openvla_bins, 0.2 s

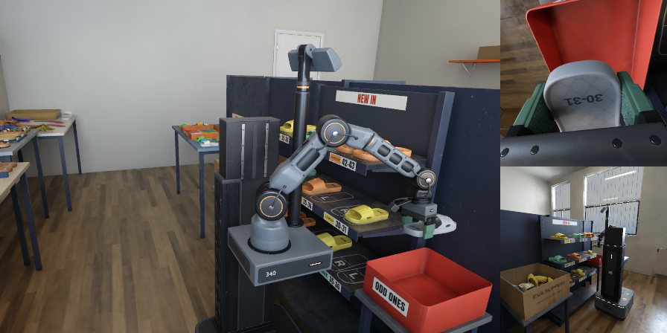R 575 219 1114, 3 98 21, -39 -18 90, 73. Base. Camera 1375, 3 -96 -27

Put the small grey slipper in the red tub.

137 159 161 132 127 131 172 128 128 128
